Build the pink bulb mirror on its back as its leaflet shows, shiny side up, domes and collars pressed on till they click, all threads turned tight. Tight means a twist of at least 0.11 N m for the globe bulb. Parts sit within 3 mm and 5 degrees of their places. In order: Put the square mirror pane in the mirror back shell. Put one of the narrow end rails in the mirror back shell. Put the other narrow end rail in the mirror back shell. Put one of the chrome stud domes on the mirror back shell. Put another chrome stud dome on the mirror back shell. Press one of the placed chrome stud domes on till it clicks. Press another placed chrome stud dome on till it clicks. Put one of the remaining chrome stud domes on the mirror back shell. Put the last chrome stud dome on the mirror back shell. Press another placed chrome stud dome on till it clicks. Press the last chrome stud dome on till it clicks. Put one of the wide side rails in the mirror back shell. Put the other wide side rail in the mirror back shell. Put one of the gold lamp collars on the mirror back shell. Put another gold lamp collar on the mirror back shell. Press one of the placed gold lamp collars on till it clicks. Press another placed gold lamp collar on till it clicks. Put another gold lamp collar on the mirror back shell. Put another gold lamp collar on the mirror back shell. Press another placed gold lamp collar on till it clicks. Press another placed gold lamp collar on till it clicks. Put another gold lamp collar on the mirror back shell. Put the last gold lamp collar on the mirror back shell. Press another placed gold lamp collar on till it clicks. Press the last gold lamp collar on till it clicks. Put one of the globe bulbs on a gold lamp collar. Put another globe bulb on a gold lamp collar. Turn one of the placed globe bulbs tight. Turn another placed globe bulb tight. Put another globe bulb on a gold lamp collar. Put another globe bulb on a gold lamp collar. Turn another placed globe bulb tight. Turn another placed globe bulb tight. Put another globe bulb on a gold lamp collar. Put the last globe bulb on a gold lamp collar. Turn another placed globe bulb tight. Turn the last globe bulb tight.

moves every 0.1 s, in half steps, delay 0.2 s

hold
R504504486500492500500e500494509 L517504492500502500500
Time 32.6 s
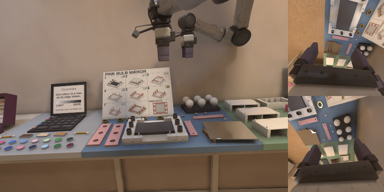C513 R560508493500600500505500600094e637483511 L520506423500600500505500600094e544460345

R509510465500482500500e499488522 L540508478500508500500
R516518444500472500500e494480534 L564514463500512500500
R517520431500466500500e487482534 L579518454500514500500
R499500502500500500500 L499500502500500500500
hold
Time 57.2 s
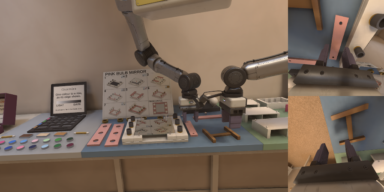C513 R578570404500600500501500600049e653498383 L549578439500600500400500504039e503500499

L500522500
L500544500
L501548498
L501538498e492518479
L500520500e489514484
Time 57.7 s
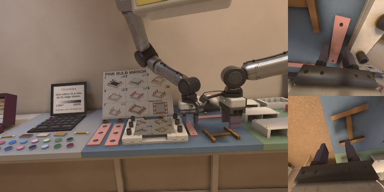C513 R578570404500600500501500600049e653498383 L549585439500600500400500504039e503502496

R500500500 Le492506492
hold
L499500502500500500461
hold
hold
hold
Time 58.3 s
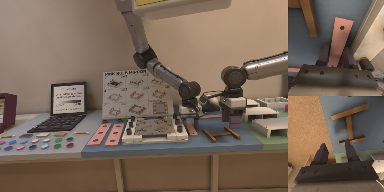C513 R579570404500600500501500600049e653498383 L549587439500600500400500504039e502503494

L500500500
hold
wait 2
L501486498
L501472498
L500462500
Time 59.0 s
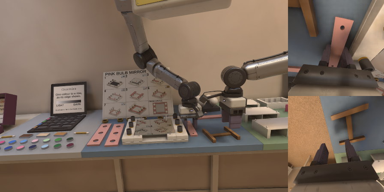C513 R579570404500600500501500600049e653498383 L549587439500600500400500504030e502503494

R500500504 L497456501499504502500
R501504527 L491440505499518502500
R501508557 L483426510500536500500
R500510583 L464438517500554500500e495464546
R499512596497498501500 L448464519500564500500e461478533
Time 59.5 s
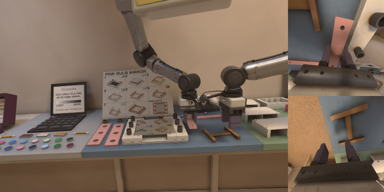C513 R579570407500600500501500600049e653499386 L548574439500600500401500513030e502497502

R500512598 L436486522500568500500e432492520
R499512600500500500500 L430498524500568500500e420496513
R502512599 L432504525500566500500e417494509
R502512599 L433504523500568500500e416490507
R501512601 L432504525500568500500e415488504
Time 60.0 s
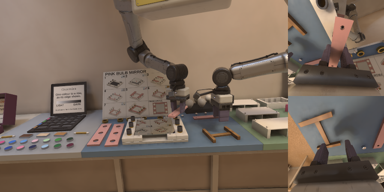C513 R579574433500600500500500600049e650502403 L533567445500600500425500566030e486494508

R500512598 L431504527500568500500e416484502
R501512597 L432504525500568500500e415480500
R502510589 L435504524500566500500e419478495
R502508571 L445502520500556500500e427482492
R502506551 L459502515500542500500e441486489
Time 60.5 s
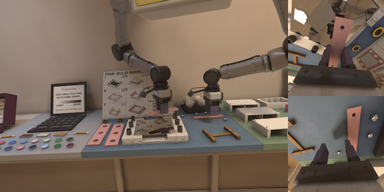C513 R580577459500600499500501600049e644503419 L515568452500600500478500597030e464489509

R502504525 L477510507500524500500e467496490
L492514503
R501500498 L502510501
hold
L500500500
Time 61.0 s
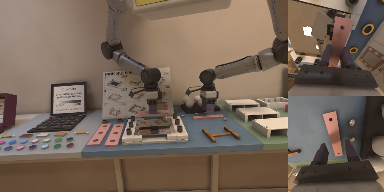C513 R580578468500600500500500600049e642503423 L507571454500600500504500600030e456488507

hold
R500504500 L499502502
R500522500 L499504517
R500540500 L501508533500502500500
R498546499 L499512537
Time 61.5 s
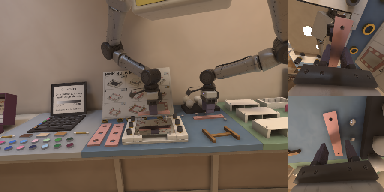C513 R580580468500600500500500600049e641504423 L507571455500600500503500600030e456487507

R500538500 L499516526
R501522498 L499516513
L502512505501500498500
L502510501
L500510500
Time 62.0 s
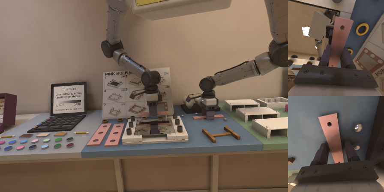C513 R580588468500600500500500600049e638506423 L507575461500600500504500600030e456486509

L500510500
L500510500
L500514500
L498516499
L501514498
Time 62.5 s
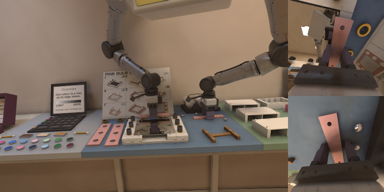C513 R580588468500600500500500600049e638506423 L507578461500600500504500600030e457487508

L501510498
hold
R500500500
R500500500500500500460 L500502500
R500500500500500500460
R500500500500500500460
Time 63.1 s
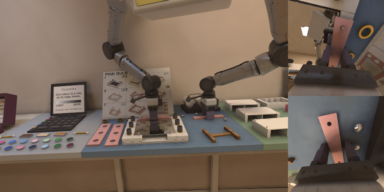C513 R580588468500600500500500600049e638506423 L507580461500600500504500600030e458488507

R500500500500500500460
R500500500500500500463
hold
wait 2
R500488500
R499472497
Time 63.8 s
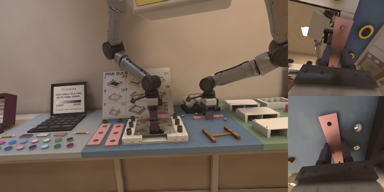C513 R580588468500600500500500600030e638506423 L507580461500600500504500600030e458488507

R493446490
R484428478e525486498
R466436454
R447458431
R438480413499502502500
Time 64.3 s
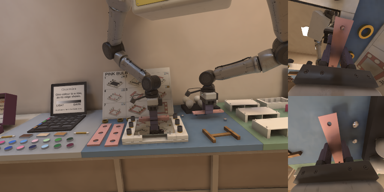C513 R577575465500600500500500600030e642503422 L507580461500600500504500600030e458488507

R436492413
R435498414498502499500
R435498414
R435496414
R437496415
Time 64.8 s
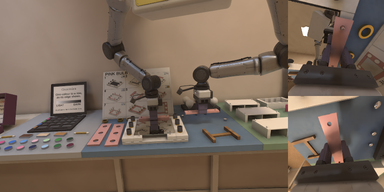C513 R561571443500600500502500600030e634510412 L507580461500600500504500600030e458488507

R431496419500502500500
R427498422
R419498431e434522475
R414496442e425520482
R405494454499502502500e415520484
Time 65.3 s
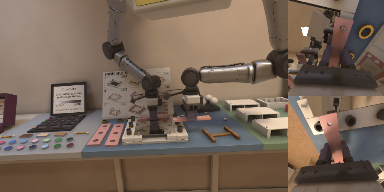C513 R542571421500600499502501600030e620517403 L507580461500600500504500600030e458488508

R401494461
R400494469
R403494472500500500500
R417496474
R435498480
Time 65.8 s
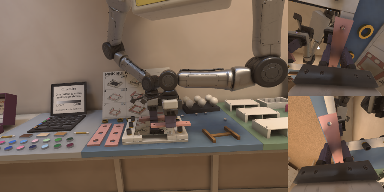C513 R517569411500600499503501600030e595520399 L507580461500600500504500600030e458488508

R465506489
R488512497
L501502498
R500504500
hold
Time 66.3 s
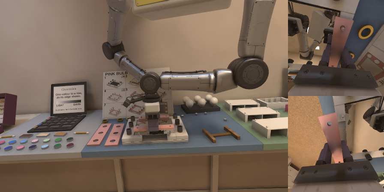C513 R505571407500600499504501600030e587520398 L507580461500600500504500600030e458488507

hold
R501502518500502500500
R501508533
R502514536 L501502498498500499500
R500516524
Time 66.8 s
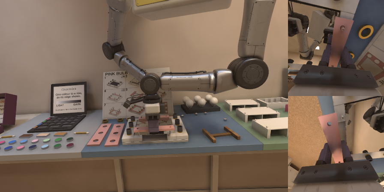C513 R505571410500600499504501600030e586520400 L507580461500600500504500600030e458488507

R501516513501502498500
R500512504
R501510498
R501510498
R501510498
